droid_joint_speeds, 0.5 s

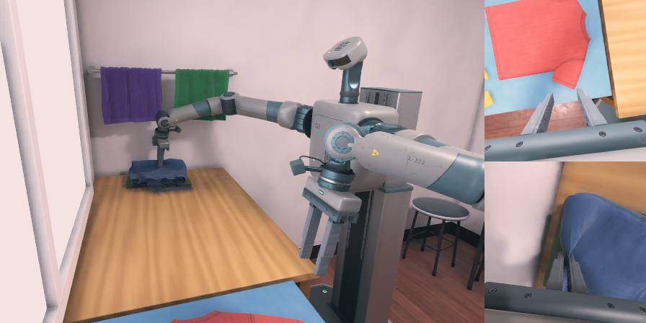R joints 101 60 -118 64 -96 72 -3, 663 -701 836, 9 -31 -95, -16 93 -32, 8. L joints 85 87 -70 132 92 -94 44, 426 455 949, 18 0 -98, 0 -100 0, 52. Torso joints 613. Base. Camera 756 969 1335, -30 -91 -28, -95 30 3

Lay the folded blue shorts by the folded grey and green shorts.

[0.00, -0.01, 0.00, -0.03, 0.01, 0.00, 0.00, 0.82, 0.00, 0.00, 0.00, 0.00, 0.00, 0.00, 0.00, 0.59, -0.001, 0.000, 0.000, 0.000]
